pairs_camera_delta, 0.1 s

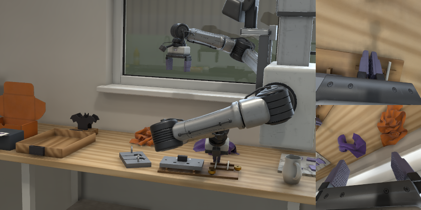R 95 -174 2097, -4 98 17, -77 -14 63, 94. L 251 227 1896, 7 77 64, 98 6 -19, 5. Base. Camera 577, 3 -98 -17

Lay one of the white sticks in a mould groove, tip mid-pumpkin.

L: position x=+0 y=-2 z=+0 grip=-5 | base forward=+0 left=+0 turn_left=+0.0
